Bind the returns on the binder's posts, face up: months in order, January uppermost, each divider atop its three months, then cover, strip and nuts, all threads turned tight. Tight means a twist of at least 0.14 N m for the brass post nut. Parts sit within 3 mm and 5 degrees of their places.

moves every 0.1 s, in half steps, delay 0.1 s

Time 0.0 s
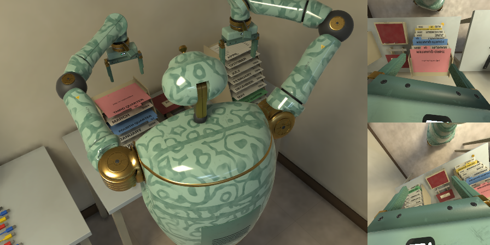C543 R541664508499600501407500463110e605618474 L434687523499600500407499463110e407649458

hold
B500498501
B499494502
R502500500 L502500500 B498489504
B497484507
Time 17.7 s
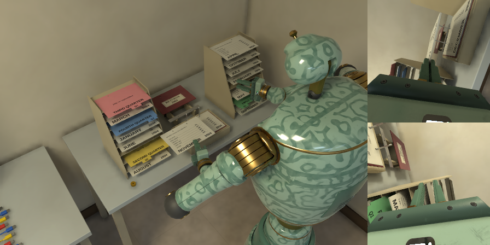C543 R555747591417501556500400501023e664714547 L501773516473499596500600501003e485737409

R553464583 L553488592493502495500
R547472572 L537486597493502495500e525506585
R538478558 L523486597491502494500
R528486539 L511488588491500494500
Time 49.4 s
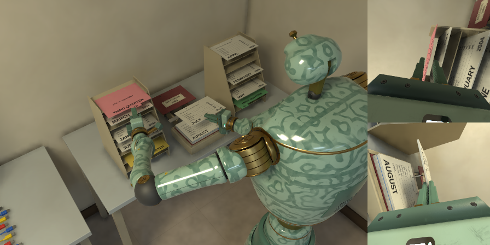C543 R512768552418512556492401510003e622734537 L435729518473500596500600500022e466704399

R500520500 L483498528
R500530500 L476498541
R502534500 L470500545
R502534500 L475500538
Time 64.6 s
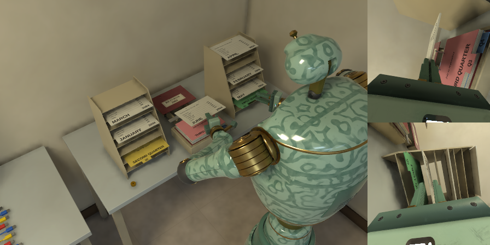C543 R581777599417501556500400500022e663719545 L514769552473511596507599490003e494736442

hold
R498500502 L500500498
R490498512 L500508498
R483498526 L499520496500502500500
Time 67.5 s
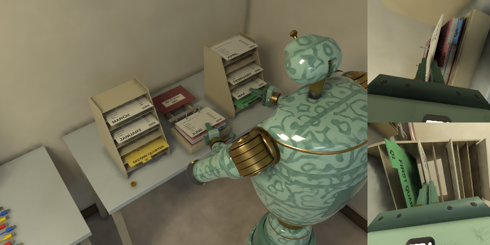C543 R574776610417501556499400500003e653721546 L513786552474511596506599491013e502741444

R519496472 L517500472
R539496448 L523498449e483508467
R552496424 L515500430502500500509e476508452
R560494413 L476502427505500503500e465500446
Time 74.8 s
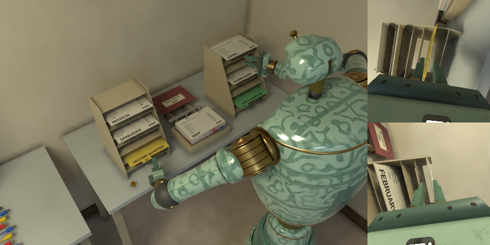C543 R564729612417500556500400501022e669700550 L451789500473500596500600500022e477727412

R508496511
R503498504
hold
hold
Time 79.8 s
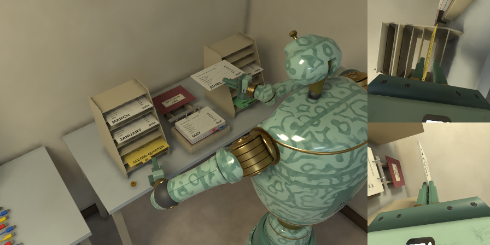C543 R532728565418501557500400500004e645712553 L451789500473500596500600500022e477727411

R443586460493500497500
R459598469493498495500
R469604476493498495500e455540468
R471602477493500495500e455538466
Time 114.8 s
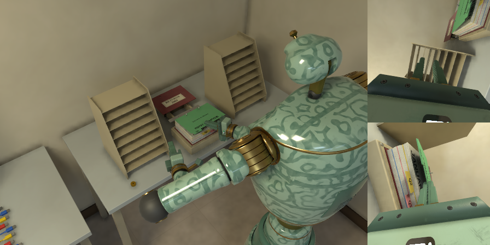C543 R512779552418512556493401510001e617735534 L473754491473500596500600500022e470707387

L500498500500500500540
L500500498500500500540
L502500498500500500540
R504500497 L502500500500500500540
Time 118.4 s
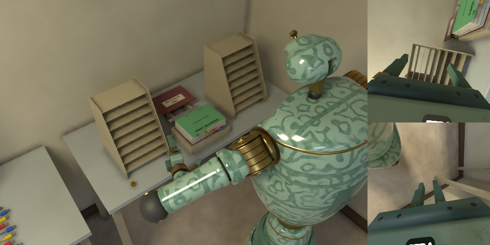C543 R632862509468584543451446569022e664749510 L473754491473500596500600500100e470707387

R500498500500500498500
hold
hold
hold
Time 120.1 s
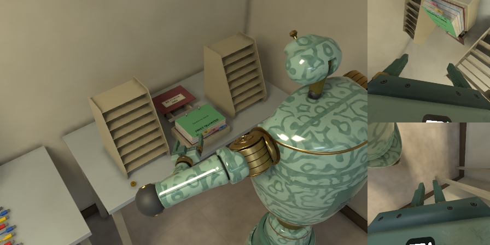C543 R632862509469585543451447569022e664749510 L494751497514506599409540510100e467702390

L537526489514550634500e493480505
L524530485517554637500e495480505
L513534483519558641500e494480503
L497534484522560642500e495480505
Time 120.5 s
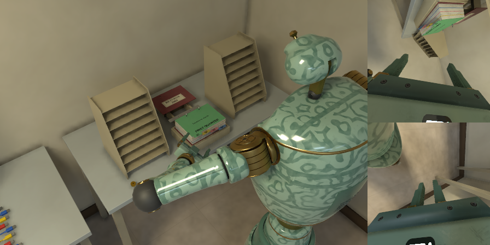C543 R632862509469585543451447569022e664749510 L503757495535528589433440545100e466698391

L483536485523562640500e495482505
L469530486523564636500
L457526488520566633500
L447518492517566629500e495476505
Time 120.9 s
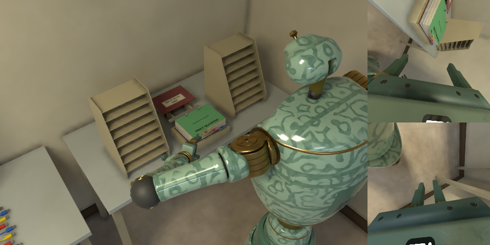C543 R632862509469585543451447569022e664749510 L499764492533552579537416539100e465694391

L440510497514564624500e496482503
L436504498509560618500e498486498
L433494501507556611500e498484500
L435486503504550601500e498482500
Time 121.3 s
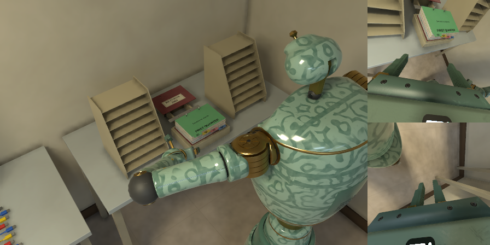C543 R632862509469585543451447569022e664749510 L487767490513567573598482499100e464690392

L440482504500544592500e500490498
L446480505498538582500e500494498
L450478504497534570500e500490498
L458478504497526558500
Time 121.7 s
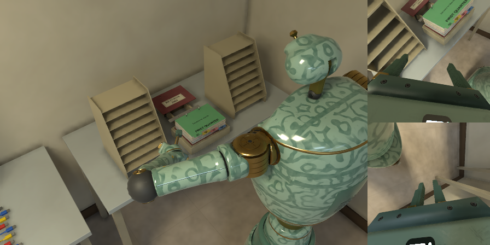C543 R632862509469585543451447569022e664749510 L474763491491568572582547466100e464688392

L468482502497520545500
L478486502496514533500
L486490501498508521500
L494494501
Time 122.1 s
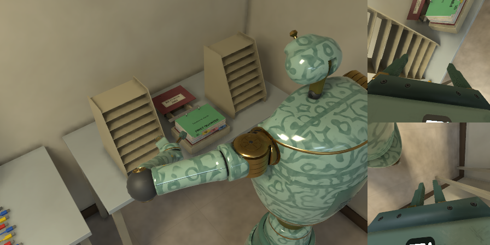C543 R632862509469585543451447569022e664749510 L467759492479565573554570453100e464686392

L500498500500500502500
hold
hold
hold
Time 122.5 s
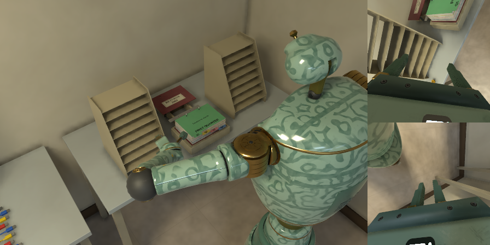C543 R632862509469585543451447569022e664749510 L466759492477564573551572453100e464686392

B501499500
B504497498
L500500500 B508494497
B513491495
B517488494
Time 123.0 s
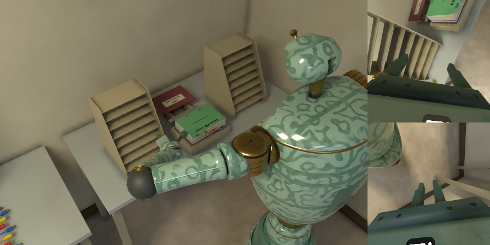C543 R632862510469585544451447569022e664749511 L466759494478564573551572452100e464686394

B520485492
B523482491
B527480489
B530479488
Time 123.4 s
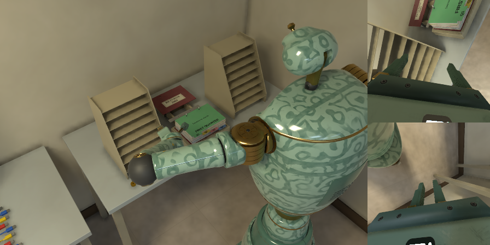C543 R634862520470585544452447570022e666749520 L468759507479564574550572451100e463686407

B532477488
B534475487
B536474486
B537473486
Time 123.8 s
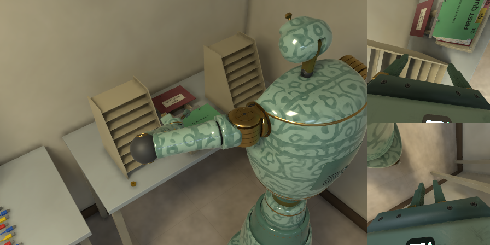C543 R637862535472585545455447572022e669749534 L470759528482564574548572450100e463686428

B537472486
B537472485
B537473485
B536473486
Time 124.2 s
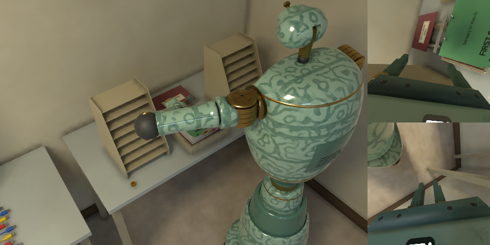C543 R642862552474585546458447574022e674749550 L475759553485564575546572447100e463686453

B535474486
B534475487
B532477488
B529479489
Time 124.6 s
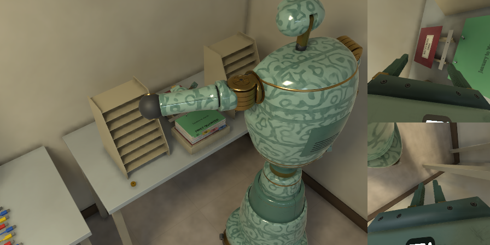C543 R647862569476585547461447575022e679749565 L480759576488564576543572446100e464686477

B526481489
B523483491
B519486493
B515489494
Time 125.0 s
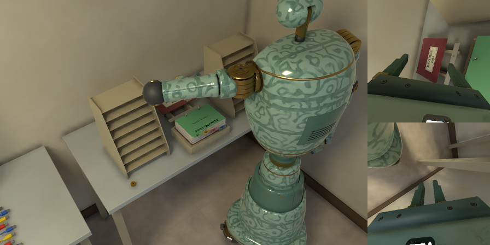C543 R651862580477585548463447576022e683749576 L484759592490564576542572444100e465686495

B512492495
B508494497
hold
hold
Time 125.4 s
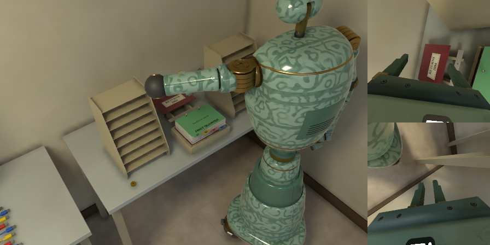C543 R653862587478585548464447577022e685749581 L487759601492564576541572444100e466686503

hold
hold
hold
hold
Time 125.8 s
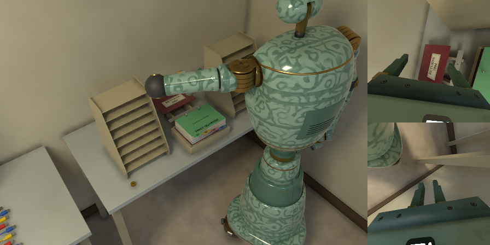C543 R653862586478585548464447577022e685749582 L487759601492564576541572444100e466686503

hold
L496512499
L488528502
L483546505
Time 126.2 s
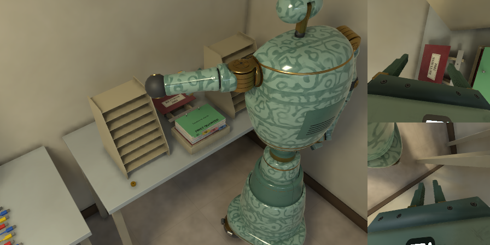C543 R653862587478585548464447577022e685749582 L487760601492564576541572444100e466686504

L476558505
L474564503
L474566503
L474566505
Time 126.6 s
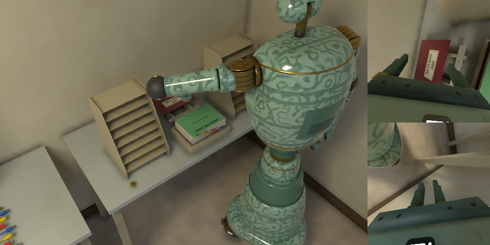C543 R653862587478585548464447577022e685749582 L482771602492564576541572444100e467691507

L474564505
L473562507502500502500
L473554509503500504500
L476534515507500505500
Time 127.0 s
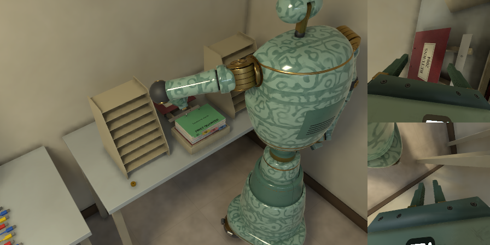C543 R653862587478585548464447577022e685749582 L477785604492564576540572444100e469700511

L478514523512498508500
L481506526514498509500
L483502526512500510500
L487502519510500508500
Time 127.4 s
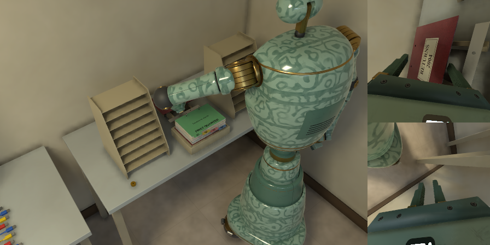C543 R653862587478585548464447577022e685749582 L472790608488558581537578449100e471708512

L490500512507500505500
L495500505
hold
hold
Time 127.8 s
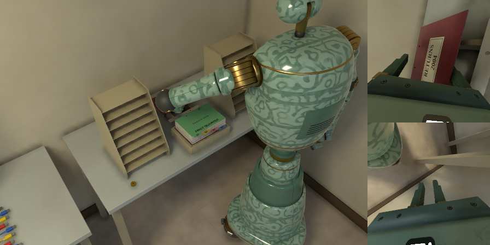C543 R653862587478585548464447577022e685749582 L470790611487553583533582453100e473711513

hold
hold
hold
L502500502
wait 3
L500482500502500502500
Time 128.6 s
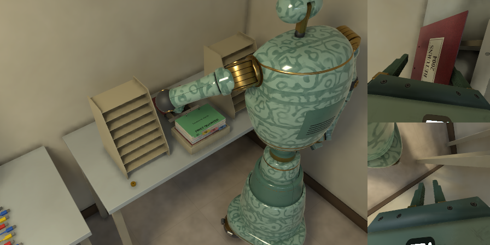C543 R653862587478585548464447577022e685749582 L470790611487553583534582453100e473712513

L500466500505500503500
L498456500507500507500
L496452503510500508500
L497450505514500508500
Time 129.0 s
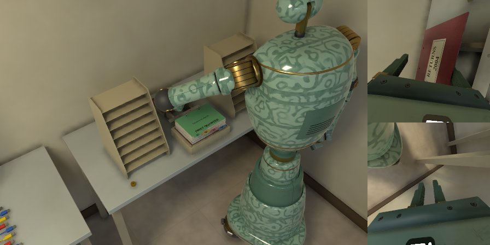C543 R653862587478585548464447577022e685749582 L470785611485551585532584455100e471709511

L497454505514500508490
L500474500512500508500
L504492497507500507460
L505512493
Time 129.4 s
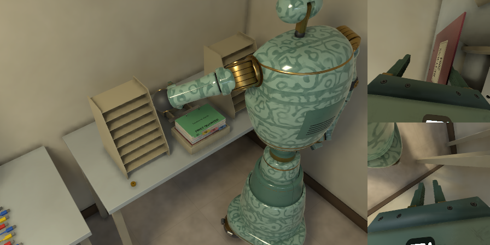C543 R653862587478585548464447577022e685749582 L469776612482542589526589463090e471707508

L508524488502500500466
L509530486
L510528488500500500471
L507520493
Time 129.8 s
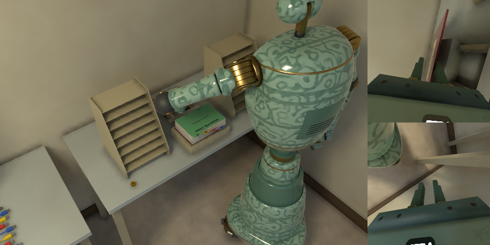C543 R653862587478585548464447577022e685749582 L471780610482540590526590465026e472710507

L503512495
L501506496
L501502496
L503490495
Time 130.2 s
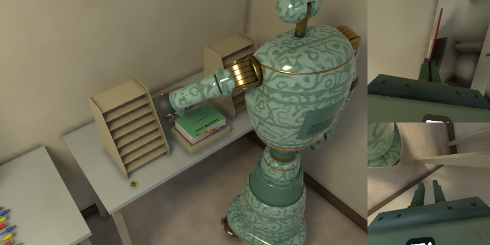C543 R653862587478585548464447577022e685749582 L471783609482540590525590465004e473712507

L508472488
L519452472502500502500
L532440455507500505500
L547450436509500506500
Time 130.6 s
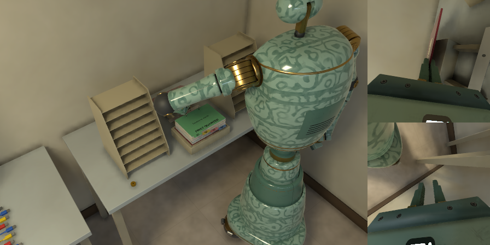C543 R653862587478585548464447577022e685749582 L473778606482540590525590465004e471708504

L554462424512500508500
L559472417514500509500
L559474417514500509500
L559480417514500508500
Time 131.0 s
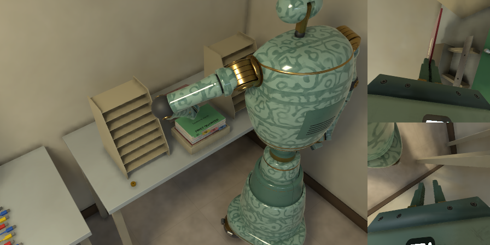C543 R653862587478585548464447577022e685749582 L484770591479533592520593471004e471703493

L561484417514500508500
L563490414514502509500e506504480
L561496415514500509500
L559502417514500508500
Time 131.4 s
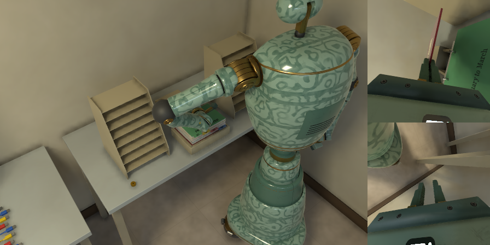C543 R653862587478585548464447577022e685749582 L497767573478524595515597479004e472703486

L560506419512500508500
L552508431510500508500
L542510445509500506500
L529508462
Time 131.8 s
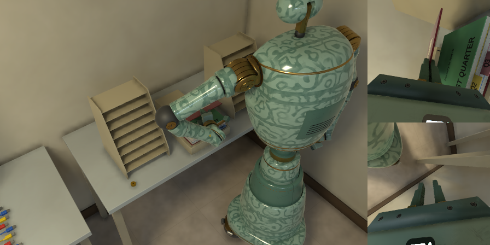C543 R653862586478585548464447577022e685749582 L509767557476515596509599487004e475708483

L520504476504502501500
hold
L504500497
hold
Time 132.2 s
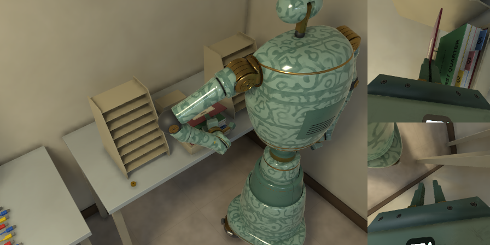C543 R653862587478585548464447577022e685749582 L513769551477512597507599490004e477712482

hold
hold
L498512502
L497528507
L499538504
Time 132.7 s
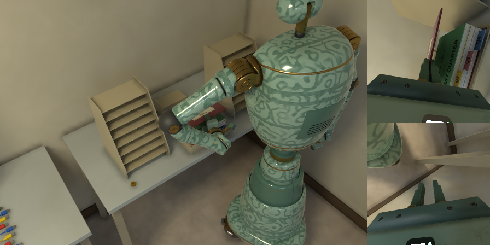C543 R653862587478585548464447577022e685749582 L513770551477512597507599490004e477712482

L500540502
L500532500
L500520500
L500508500
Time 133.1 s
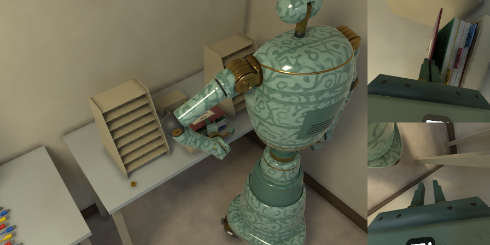C543 R653862587478585548464447577022e685749582 L513778552477511597507599490004e480718484

L500502500
hold
hold
L500500500500500502510
L500500500500500502509
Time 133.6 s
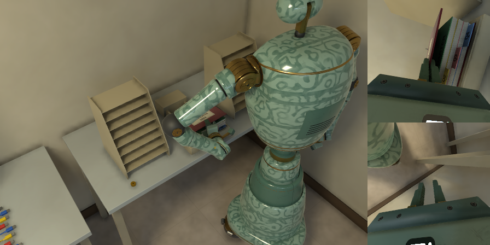C543 R653862587478585548464447577022e685749582 L513779552477512597507599490004e480719484

hold
hold
L507498493
L514500479
L526496464
